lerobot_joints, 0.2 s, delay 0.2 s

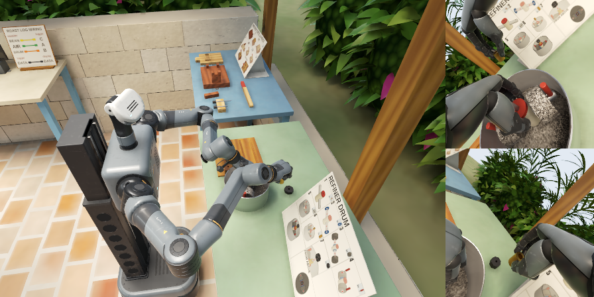R joints 71 79 -62 119 64 -41 41, 636 -126 170, 29 17 -94, 81 48 33, 15, tips 17 30 123, 25 61 124, 6 62 124, -14 43 57. L joints 70 38 -63 121 45 -90 74, 511 -61 83, 2 1 -100, -96 28 -1, 39, tips 17 -18 124, 26 -73 125, 6 -74 125, -14 -43 57. Torso joints 542. Base. Camera 325 -835 1011, 8 73 -67, 99 -13 -2
{"right_j1.pos": 71.0, "right_j2.pos": 78.7, "right_j3.pos": -61.9, "right_j4.pos": 118.8, "right_j5.pos": 64.5, "right_j6.pos": -41.0, "right_j7.pos": 40.5, "right_grip.pos": 16, "right_thumb_x.pos": 16.9, "right_thumb_y.pos": 30.4, "right_thumb_z.pos": 123.3, "right_index_x.pos": 24.8, "right_index_y.pos": 61.2, "right_index_z.pos": 124.3, "right_middle_x.pos": 5.6, "right_middle_y.pos": 62.4, "right_middle_z.pos": 124.2, "right_ring_x.pos": -13.6, "right_ring_y.pos": 42.8, "right_ring_z.pos": 56.6, "left_j1.pos": 69.7, "left_j2.pos": 38.0, "left_j3.pos": -62.9, "left_j4.pos": 121.4, "left_j5.pos": 44.8, "left_j6.pos": -90.2, "left_j7.pos": 74.1, "left_grip.pos": 41, "left_thumb_x.pos": 16.8, "left_thumb_y.pos": -18.0, "left_thumb_z.pos": 123.8, "left_index_x.pos": 25.9, "left_index_y.pos": -73.1, "left_index_z.pos": 125.2, "left_middle_x.pos": 5.6, "left_middle_y.pos": -73.8, "left_middle_z.pos": 125.1, "left_ring_x.pos": -13.5, "left_ring_y.pos": -42.7, "left_ring_z.pos": 56.6, "t1.pos": 542.2, "forward.pos": 0.0, "left.pos": 0.0, "turn_left.pos": 0.0}

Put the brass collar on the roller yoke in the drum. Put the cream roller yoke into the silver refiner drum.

{"right_j1.pos": 71.0, "right_j2.pos": 78.7, "right_j3.pos": -61.9, "right_j4.pos": 118.9, "right_j5.pos": 64.5, "right_j6.pos": -41.1, "right_j7.pos": 40.5, "right_grip.pos": 0, "right_thumb_x.pos": 19.6, "right_thumb_y.pos": 48.2, "right_thumb_z.pos": 117.3, "right_index_x.pos": 23.8, "right_index_y.pos": 51.2, "right_index_z.pos": 120.7, "right_middle_x.pos": 5.6, "right_middle_y.pos": 56.2, "right_middle_z.pos": 121.9, "right_ring_x.pos": -13.5, "right_ring_y.pos": 42.9, "right_ring_z.pos": 56.6, "left_j1.pos": 70.9, "left_j2.pos": 38.0, "left_j3.pos": -61.2, "left_j4.pos": 121.6, "left_j5.pos": 46.8, "left_j6.pos": -91.7, "left_j7.pos": 73.7, "left_grip.pos": 58, "left_thumb_x.pos": 16.7, "left_thumb_y.pos": -9.0, "left_thumb_z.pos": 122.8, "left_index_x.pos": 27.0, "left_index_y.pos": -82.8, "left_index_z.pos": 124.2, "left_middle_x.pos": 5.6, "left_middle_y.pos": -85.2, "left_middle_z.pos": 124.1, "left_ring_x.pos": -13.6, "left_ring_y.pos": -41.7, "left_ring_z.pos": 61.1, "t1.pos": 542.2, "forward.pos": 0.0, "left.pos": 0.0, "turn_left.pos": 0.0}
